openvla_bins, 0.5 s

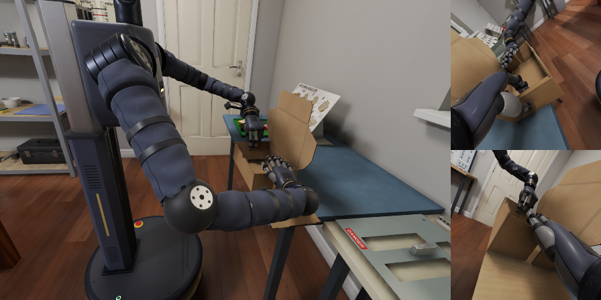R 160 123 748, -17 45 88, 7 -88 46, 30, tips 56 104 75, 27 143 97, 4 154 102, -18 145 97, -40 123 85. L 110 -18 923, -2 96 28, -23 -27 94, 22, tips 15 -38 125, 24 -75 126, 6 -76 125, -10 -40 66, -21 -39 60. Base. Camera 1182, 6 -90 -44

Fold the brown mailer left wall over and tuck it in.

128 128 128 128 128 128 82 128 128 128 128 128 128 128 128 128 128 128 128 128 128 128 128 128 128 128 128 128 0 131 105 113 126 141 124 128 139 124 128 128 124 129 128 124 128 128 128
